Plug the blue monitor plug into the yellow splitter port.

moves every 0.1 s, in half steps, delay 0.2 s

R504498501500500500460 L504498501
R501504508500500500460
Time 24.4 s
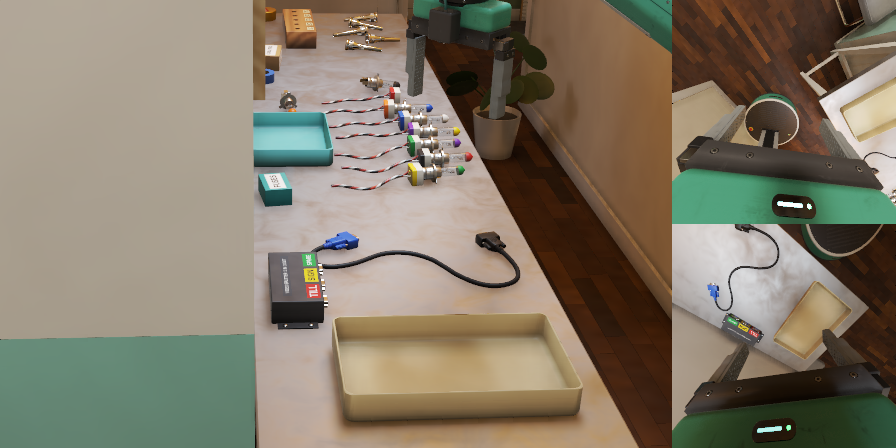C526 R539614574500600500577500436110e577571659 L609627473500600499423501564110e693598441

R493514519500502500460
R483532540502502498470
R470554561504504497500
R460570577507508495500
R455576585509510493500e503542527
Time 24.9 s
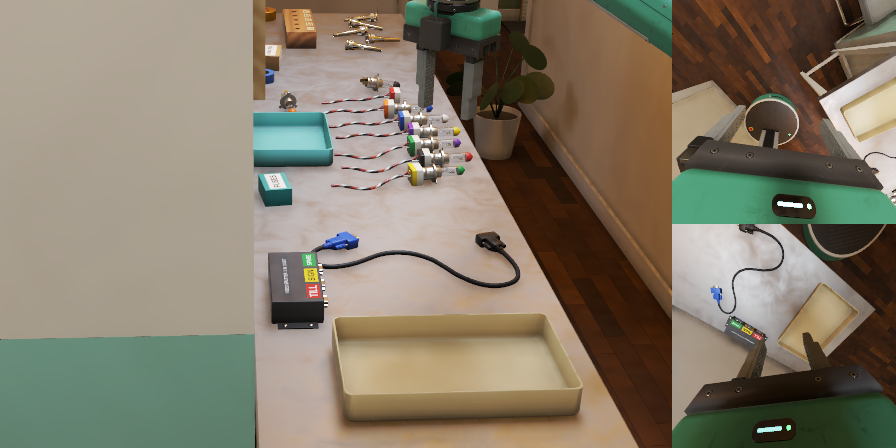C526 R536619580501600501576500435054e577576661 L609627473500600499423501564110e693598441

R453578587511510491500e508522519
R451576586511512491500e502520512
R451580582511512491500e495530507
R449582582511512489500e490524499
R449586582511512489500e485530494
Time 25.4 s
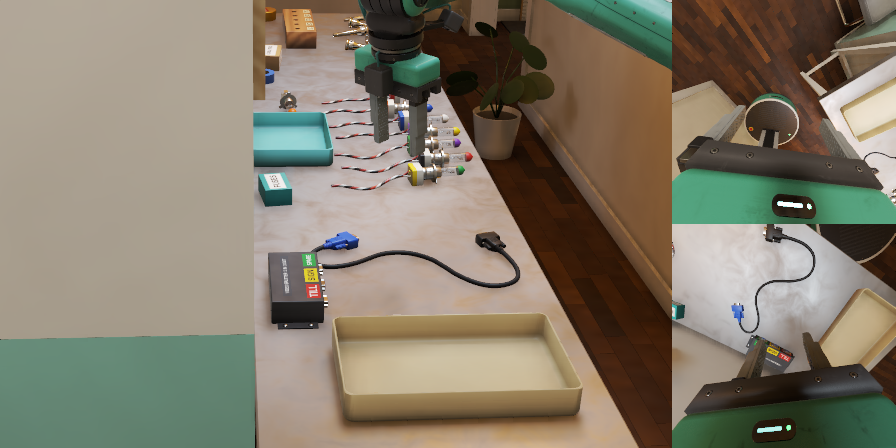C526 R523640601509599507569499428054e577588669 L609626473500600499423501564110e694598441

R451586580511514489500
R456590575511514489500
R461594572511512489500
R470594561509510491500
R482586548507508495500
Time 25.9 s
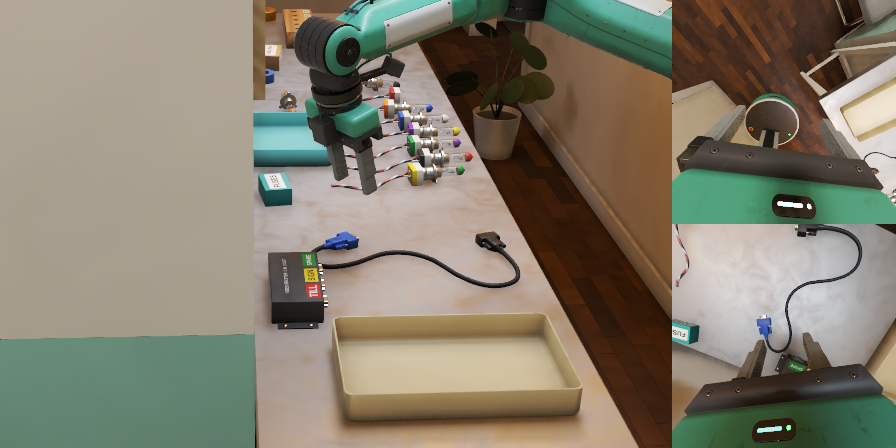C526 R509663620521597515561499420054e573597668 L609627473500600499423501564110e693598441

R494564531504504497500
R502538518
R505518507
R505508505
hold
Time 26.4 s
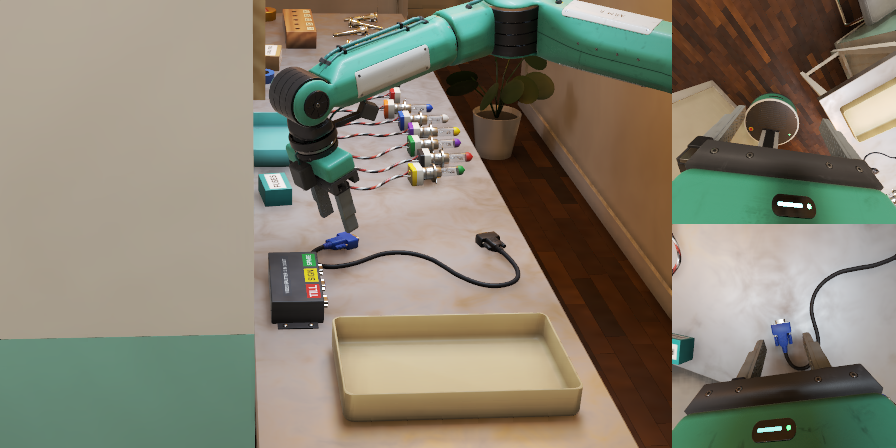C526 R505680629526595517557499418054e570611666 L609627473500600499423501564110e694598441

hold
R504498501
hold
R506500503
R509510507
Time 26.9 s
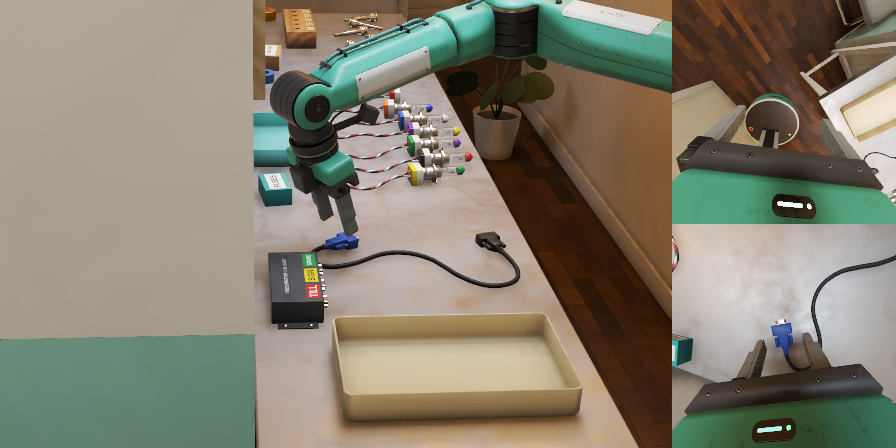C526 R505681629526595517557500418054e570611666 L609627473500600499423501564110e694598441

R515524512
R517534512
R515536512
R513530508
R509518505
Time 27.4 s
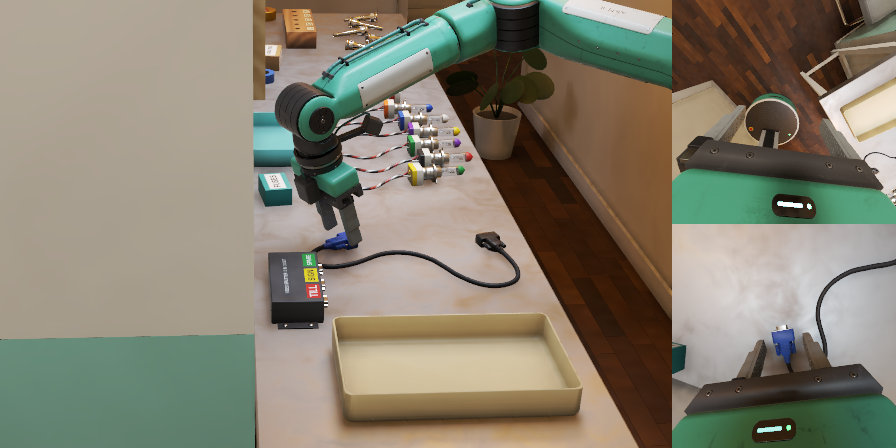C526 R507687631526595518557500418054e570608666 L609627473500600499423501564110e694598441

hold
hold
R504502502500500500460
R504502502500500500460
R504502502500500500460
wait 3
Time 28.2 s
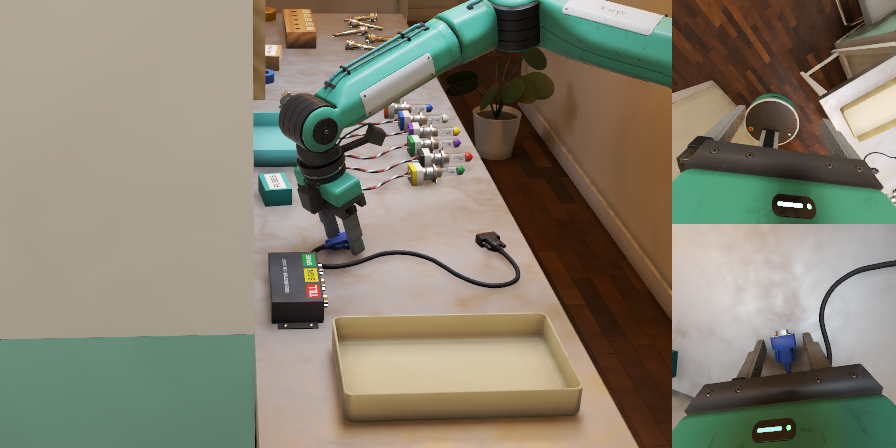C526 R508690632525595518557500418055e570608666 L609627473500600499423501564110e693598441

R506502501500500500464
hold
hold
R506494501
R506484501
R504472502
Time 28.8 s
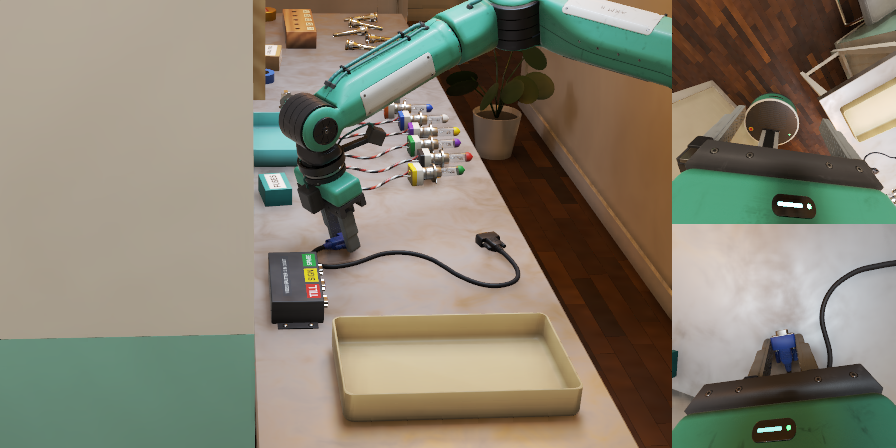C526 R507691632525595517557500418033e570607666 L609627473500600499423501564110e693598441

R504464502
R504470501
hold
hold
hold
